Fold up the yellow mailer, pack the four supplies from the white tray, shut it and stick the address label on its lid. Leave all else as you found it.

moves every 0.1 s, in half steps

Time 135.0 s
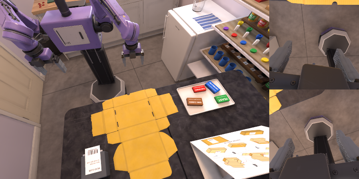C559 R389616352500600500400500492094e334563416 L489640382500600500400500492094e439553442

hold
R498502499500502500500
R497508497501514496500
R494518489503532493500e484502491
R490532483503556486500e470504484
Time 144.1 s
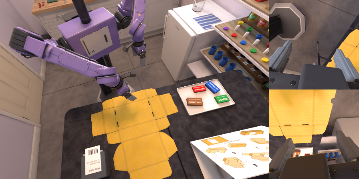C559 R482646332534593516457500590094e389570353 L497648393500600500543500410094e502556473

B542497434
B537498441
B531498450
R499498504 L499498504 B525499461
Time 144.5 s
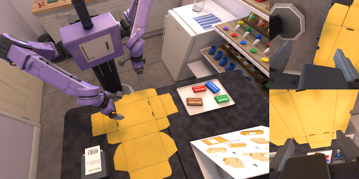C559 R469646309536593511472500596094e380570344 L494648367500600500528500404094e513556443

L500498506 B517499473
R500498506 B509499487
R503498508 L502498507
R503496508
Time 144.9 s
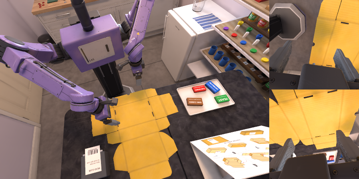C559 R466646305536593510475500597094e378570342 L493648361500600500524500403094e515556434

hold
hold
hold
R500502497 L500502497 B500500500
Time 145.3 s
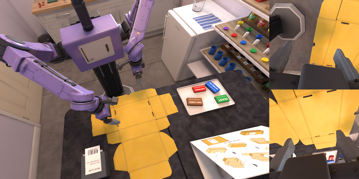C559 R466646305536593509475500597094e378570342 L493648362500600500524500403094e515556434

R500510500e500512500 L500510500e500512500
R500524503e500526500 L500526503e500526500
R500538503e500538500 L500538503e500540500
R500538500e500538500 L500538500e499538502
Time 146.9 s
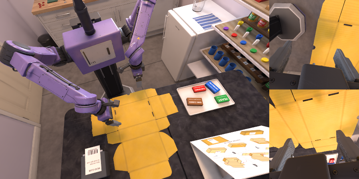C559 R467652305536593509475500597094e378577342 L493655362500600500524500403094e515563434

hold
hold
L500500500
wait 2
R504506500500500500460 L497506501500500500460
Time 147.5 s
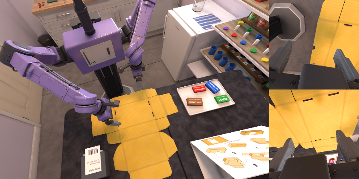C559 R467652305536593509475500597094e378577342 L493655362500600500524500403094e515563434

R520536505500500500460 L483542502500500500460
R541572510500498500460 L467582504500498500460e486502448
R556600512500498500460 L456612504e479506425
R562608513500498500460 L454618503500498500500e472510417
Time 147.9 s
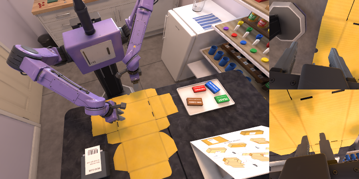C559 R473664307536593510474500597014e385580340 L487668362500600500525500403056e513563427

R562608513500498500475 L460608505500498500460e470512420
R555602513 L469590505499498502460e474514429
R540582512 L482572503497498501470e481514442
R521560508 L492558502
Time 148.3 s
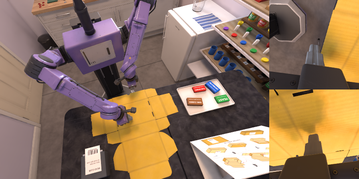C559 R482681309535593511473499596000e396590337 L483684363500600500526500404000e508566414

R510542503 L497538501
R502534501
R500522500
hold
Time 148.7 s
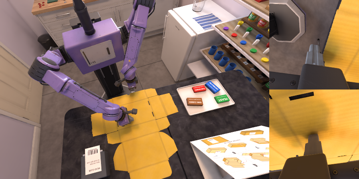C559 R483685309536593510474500596000e398593336 L482687363500600500527500404000e506567410

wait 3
L501500498
hold
L502500497
hold
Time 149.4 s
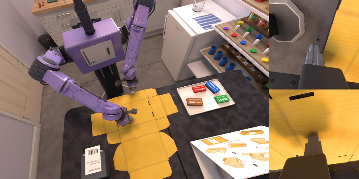C559 R483685309536593510474500596000e398593336 L483687363500600500527500404000e506567410

hold
hold
R500516500
R500522500 L502500497
L503500490
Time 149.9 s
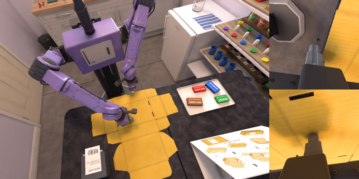C559 R483685309537593509474501597000e398593336 L482687363500600499527499404000e506567410

L507500481
R498524503 L510502476
R497522505 L509502477
L506502482
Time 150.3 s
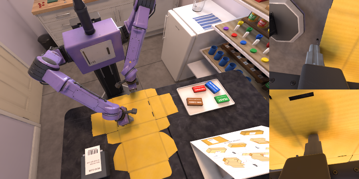C559 R483685309537593509474501597000e398592336 L483687360500600500527500404000e507568409

L504502489
L504498489498500499500
L504492489496500500500
L505482487490500501500
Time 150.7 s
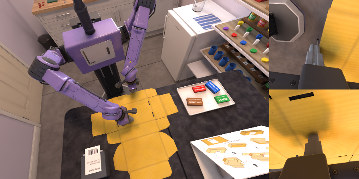C559 R483685309537592509474501597000e398592336 L484686360500600500527500404000e507568409

L504474486485500505500
L506466482482500508500
L506460478480502511500e533492554
L508454470479502513500e545498559
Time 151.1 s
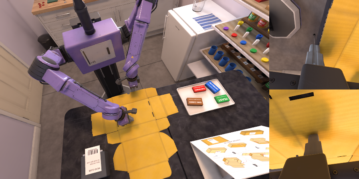C559 R483685309537592508474502597000e398592336 L484681359495599491526492404000e510566415

L510450464478502517500e555508556
L512450452480502518500e562516545
R496524507503498502500 L516454442482502519500
L521466429483504520500
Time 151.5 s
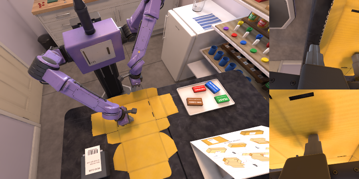C559 R483685309537592508474502597000e398592336 L486672353484597481526486405000e520568423

L523482421485504521500
L522500418488504521500
L522516423492502518500
L520522430494502515500
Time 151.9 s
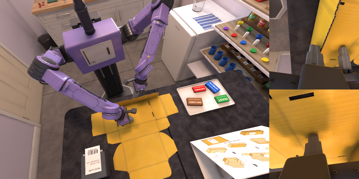C559 R483685309538592508474502597000e397592336 L489671341474593476526483405000e529576421

L517528438495502513500e533550464
L514532448e523542465
L513532459
L509526473
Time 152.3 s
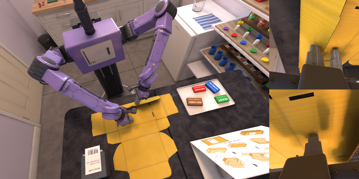C559 R483685309538592508474502597000e397592336 L491676332468591475526483405000e533583414

L506516482
hold
L503504495
L497488512502498492500
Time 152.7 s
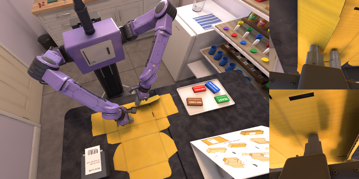C559 R483685309538592508474502597000e397592336 L491676332468591475526483405000e533584413

R497524505 L491472532505496484500
R498524503 L484464551506496478500
R499524502 L485462565507496476500e446432545
L506454573504496481500e469448572
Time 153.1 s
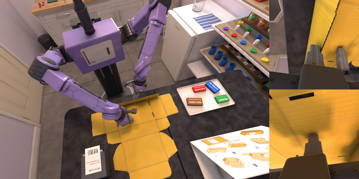C559 R483685309537592509474501596000e398593336 L489670341480595477526482405000e526574418

L535450579503498488500e498468598
L570468574502498492500e523492604
L596498570502500492500e532508593
L611522563502498489500e531518581
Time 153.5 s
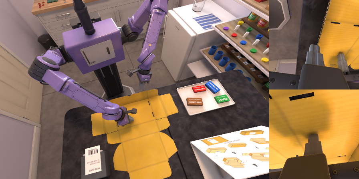C559 R483685309537592509474501596000e398593336 L501666354486596476526481405000e528571434

L613532557500498488500e529520570
L598542543502498489500e524520546
L578554525
L551562504501500494500
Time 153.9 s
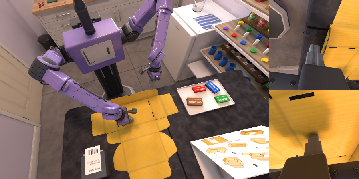C559 R483685309537592509474501596000e398593336 L516671360490597476526479406000e533575444

L528562488
L512544484
hold
L503508495
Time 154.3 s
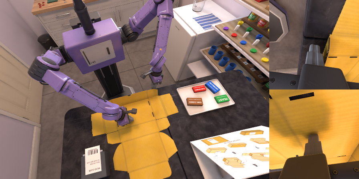C559 R483685309537592509474501596000e398593336 L519680359492597476525479406000e534576438

hold
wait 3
L503502495
L504504493
hold
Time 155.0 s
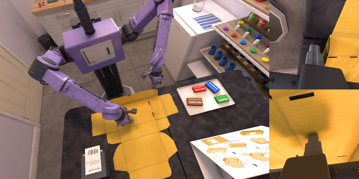C559 R483685309537592509474501596000e398593336 L519680359492597476526479406000e534576438

hold
hold
hold
L502502497502500501540
L502502497502500501540
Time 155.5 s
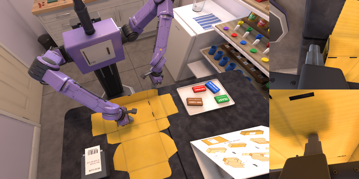C559 R483685309537592509474501596000e398593336 L519680359492597476526479406000e534576437

L502502497500500500540
L502502497500500500540
L502502497500500500540
L502502497502500501540
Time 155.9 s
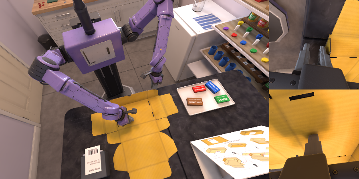C559 R483685309537592509474501596000e398593336 L519680359492597476525479406036e534576438

L502502497500500500538
hold
hold
hold
L504504493
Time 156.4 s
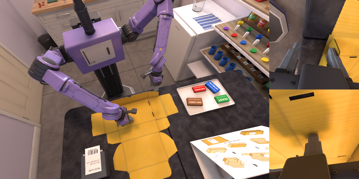C559 R483685309537592509474501596000e398593336 L519680359492597476525478406059e534576438

L506502490502500501500
L508498479
L506492466e506508482
L502488450e502506469
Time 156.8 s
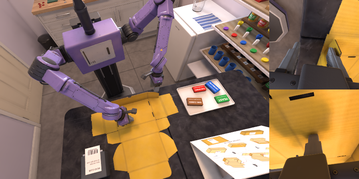C559 R483685309537592509474501596000e398593336 L520679356492597477525479405059e534577436

L491486437e497504454
L480488431500500500503
L466492431
L453496442
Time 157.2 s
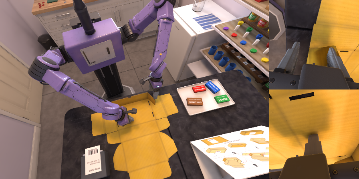C559 R483685309537592509474501596000e398593336 L517677346492597477525480405062e533577427

L439498457
L433502472497500501496e468486463
L432504486
L439504494499500502489
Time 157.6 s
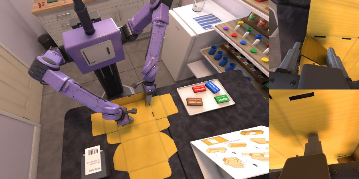C559 R483685309537592509474501596000e398593336 L505676341492597476525479406058e527574420

L450504503
L464504507502500501481
L480504507
L491504504500500500481
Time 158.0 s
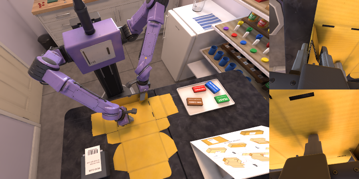C559 R483685309537592509474501596000e398593336 L498677343492597476526479406028e522572418

hold
L501504498500500500497
L502504497502502501500
L502504497502502501494
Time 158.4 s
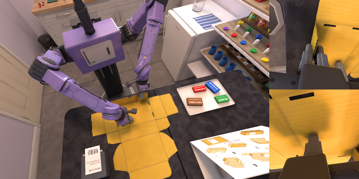C559 R483685309537592509474501596000e398593336 L498677343492597476526478406012e522571418

hold
L501502498
L503498499
L506484506502502501514
L511466516
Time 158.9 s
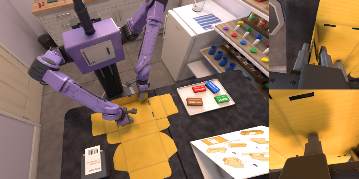C559 R483685309537592509474501596000e398593336 L498675344492597476526479406026e522571419

L522446522502502501507e522496562
L531436523e525498568
L545442506502514497500e534512552
L559464482504536493500
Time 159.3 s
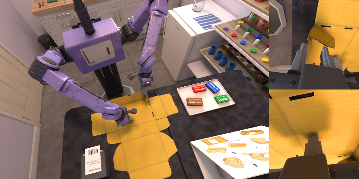C559 R483685309537592509474501596000e398593336 L502666347492597476524479405032e526571430

L572486461507556488500
L575500451508566486500
L576502449507570483500
L574502448507570483500e532548456
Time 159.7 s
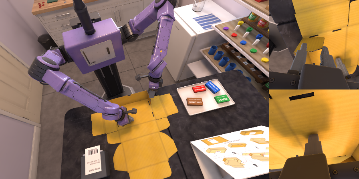C559 R483685309537592509474501596000e398593336 L514664340492598483487482403032e534578426

L572504447507572483500
L569510445506570485500
L568516440506570485468
L567522433505570487500
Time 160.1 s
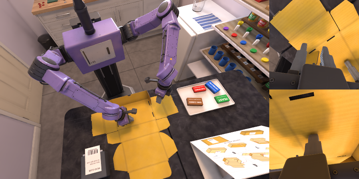C559 R483685309537592509474501596000e398593336 L527665330495599490442489419032e537586417

L568532424506572490500
L566542416508572491500e491574409
L561552411510572492500e480586400
L556558408510572492500
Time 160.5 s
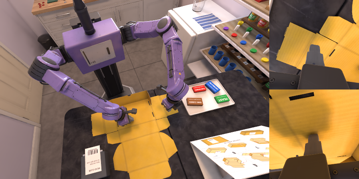C559 R483685309537592509474501597000e398593336 L538672316498600497413496451000e535598402

L545564420506562494500
L530566441503544495500
L518566464500524496500
L509564480
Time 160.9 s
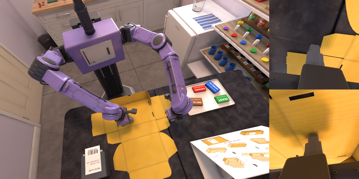C559 R483685309537592509474501597000e398593336 L543682307499600500403500474000e529612388

L506554490
L501534494
hold
hold
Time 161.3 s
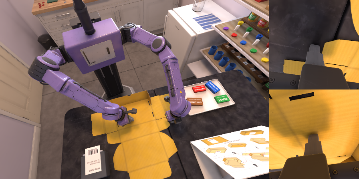C559 R483685309537592509474501596000e398593336 L543687307500600499403500474000e528615387

hold
hold
hold
L500506496
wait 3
R499526502 L499504497
L493504496502498501500
L487504495
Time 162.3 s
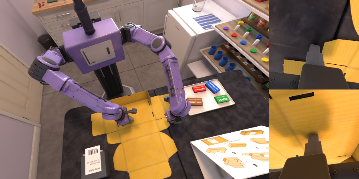C559 R483685309537592509474501596000e398593336 L543687307500600500403500474000e528615387

R502526501 L483504493
R503526502 L483504493
R505526503 L488504493
L489504491
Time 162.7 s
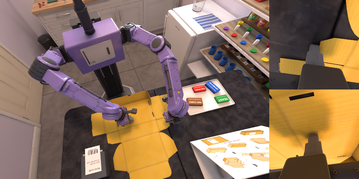C559 R483685309537593509474501596000e398593336 L541687306501600500404501473000e528614387

L489500491500502504500
L489492491498502508500
L489484491494500510500
L486474492493500512500
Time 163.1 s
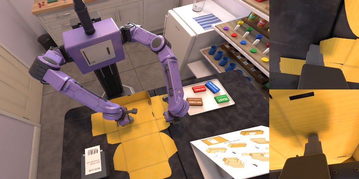C559 R483685309536593509474501596000e398593336 L541686306499600499404499474000e528613387

L481466489488500512500
L475460488487502511500e520476526
L465454484486502512500e519476527
L454454480486502512500
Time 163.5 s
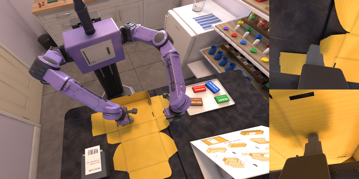C559 R483685309536593509474501596000e398593336 L538678306495600493404493474000e531609391

L440462476486502512500
L429474475485502510500
L427490474488500509500
L432502474490500508500
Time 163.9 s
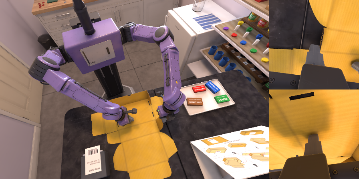C559 R483685309536593509474501596000e398593336 L528673303489598485404486476000e532605393

L435520476
L440532476497502505500e488512481
L449542480503500502500
L459546483508500498500
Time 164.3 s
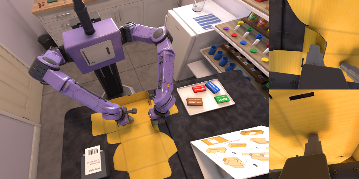C559 R483685309537593509474501596000e398593336 L516676300486597482404482476000e529606391

R502526501 L469550486513500494500
R499526502 L477552489515500490500
L487544490513498489500
L494534494511498490500
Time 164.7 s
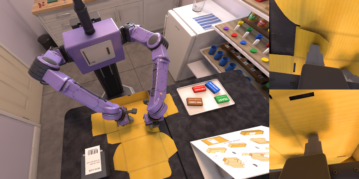C559 R483685309537593509474501596000e398593336 L511684298491599490404489475000e522609384

R499526502 L499520495507498492500
L502508497
L506488497502500501500
R499522502 L512464500
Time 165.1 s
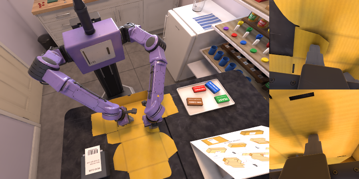C559 R483685309537592509474501596000e398593336 L510685298495600493404493474000e520610383

R499502502 L524440502501500503500
R496474502 L534426506504500500500
R478436510e465458512 L539420509506500497500e499478509
R456398520e438432522 L535416511509500493500e495480504
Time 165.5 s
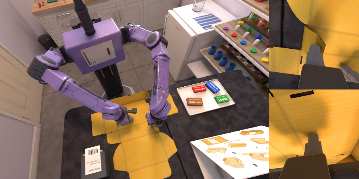C559 R483684309536593510473500596000e396590337 L515675299494600494404493474000e521605385

R430390536499500502500e420416534 L522438510
R413400549495500504500e413410549 L504468509
R400430560488500509500 L470506520495500504500
R391460568483502513500 L438530535489500510500
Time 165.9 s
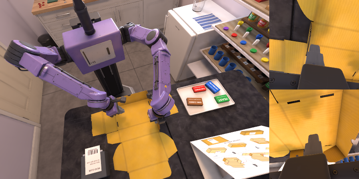C559 R469665316535593507474503596000e382575345 L517666301496600496404495474000e521602386

R384482576478502517500 L412542551483502513500
R381494581476502518500e445428609 L407546557482502515500
R379498580476502518500 L423550545485502514500
R382506575478502517500e437460593 L445554530
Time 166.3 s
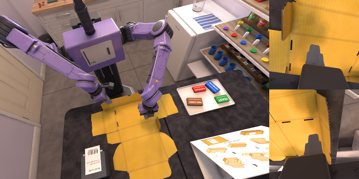C559 R449662330526596493474514596000e372562363 L503673309488598487404485475000e529597395

R407530552482502515500e459478555 L471558513
R437560528487502511500e500492521 L487560506
R469586505e550502494 L495560501
R491594492e578510478 L500558500
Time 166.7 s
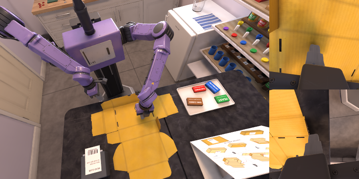C559 R437668337520597484474521594000e370559370 L499682311486598486404483476000e530600394

R501570491e564512477 L503542499499500502500
R500538496e536508486
L502520501
hold
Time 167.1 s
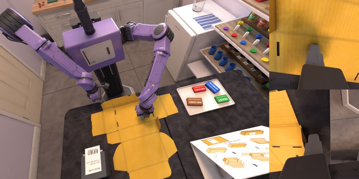C559 R436679336519597484474521594000e378561367 L499686311486598485405482476000e530602394

hold
hold
hold
hold
R503502495
